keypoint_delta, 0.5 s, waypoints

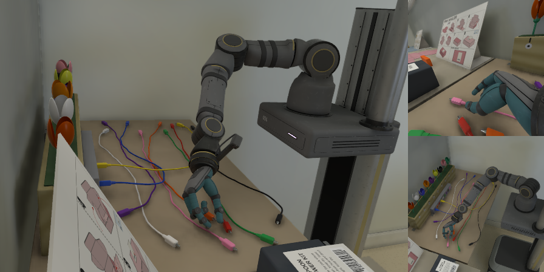R 54 380 603, 50 65 -58, -76 0 -65, 9, tips 13 24 104, 13 55 105, 6 37 62. Base. Camera 413, 3 33 94, 100 -10 0

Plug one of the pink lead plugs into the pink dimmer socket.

R516509481504500503498500497t500500500i500500500m500500500
